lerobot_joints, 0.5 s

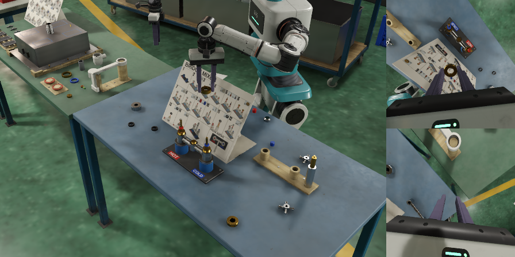R joints 99 35 -97 65 -83 92 -133, 582 -274 199, 0 0 -100, -30 -95 0, 32. L joints 110 62 -91 90 -80 106 -65, 464 377 291, 0 -1 -100, 100 -8 0, 40. Torso joints 382. Base. Camera 782 1753 1168, -15 -78 -61, -98 19 0
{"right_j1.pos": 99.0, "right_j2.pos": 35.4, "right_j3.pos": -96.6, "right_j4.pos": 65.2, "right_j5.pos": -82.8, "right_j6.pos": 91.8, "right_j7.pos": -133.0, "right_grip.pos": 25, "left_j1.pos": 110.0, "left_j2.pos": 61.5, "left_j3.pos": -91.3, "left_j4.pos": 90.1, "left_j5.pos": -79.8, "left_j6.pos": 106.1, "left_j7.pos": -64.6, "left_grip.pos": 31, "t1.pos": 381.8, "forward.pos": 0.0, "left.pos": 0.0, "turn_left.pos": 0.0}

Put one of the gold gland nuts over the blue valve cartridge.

{"right_j1.pos": 99.0, "right_j2.pos": 35.3, "right_j3.pos": -96.6, "right_j4.pos": 65.1, "right_j5.pos": -82.8, "right_j6.pos": 91.9, "right_j7.pos": -133.0, "right_grip.pos": 25, "left_j1.pos": 106.7, "left_j2.pos": 65.7, "left_j3.pos": -96.5, "left_j4.pos": 71.8, "left_j5.pos": -86.2, "left_j6.pos": 100.2, "left_j7.pos": -57.9, "left_grip.pos": 22, "t1.pos": 381.0, "forward.pos": 0.3, "left.pos": 0.0, "turn_left.pos": 0.0}
